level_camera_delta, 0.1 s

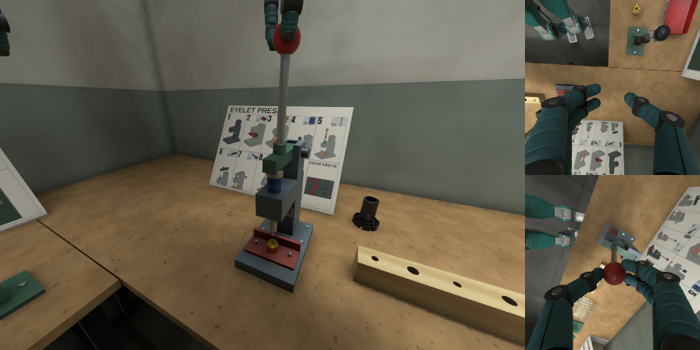R 27 -77 257, 0 100 0, -9 0 100, 24, tips 0 -20 145, 12 20 146, -12 23 146. L -278 -57 200, 2 100 1, -90 1 43, 33, tips 0 25 145, 12 -24 147, -12 -25 147. Base. Head 11 23. Camera 282, 0 39 92, 100 0 0

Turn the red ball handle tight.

R499500501500522500485t500522490i500483494m500481494 L500500500500500500501t500500500i500501500m500500500 B500500500
